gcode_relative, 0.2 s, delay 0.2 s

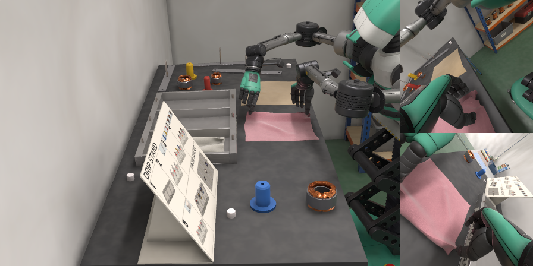R 553 -191 57, 22 -5 -97, 21 98 0, 31, tips 15 15 124, 15 79 125, 6 43 74, -10 40 66, -22 39 60. L 348 -133 55, 1 1 -100, 20 98 1, 50, tips 15 -14 124, 21 -79 125, 4 -79 125, -13 -80 122, -28 -82 109. Base. Camera 928 1461 845, -9 -88 -46, -99 14 -7

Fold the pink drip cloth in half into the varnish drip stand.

T1 G91 G1 X2.6 Y12.8 Z0.3 A1.2 B3.7 C0.0 S38.5
T1 M100 (thumb) 0.9 -1.9 0.0
T1 M100 (index) 0.0 1.9 0.0
T2 G91 G1 X5.2 Y8.0 Z0.4 A0.0 B0.0 C0.0 S59.4
T2 M100 (thumb) 0.4 1.6 0.0
T2 M100 (index) 0.0 -1.7 0.0
T2 M100 (middle) 0.0 -1.7 0.0
T2 M100 (ring) 0.0 -1.9 0.0
T2 M100 (little) -0.1 -1.0 0.0
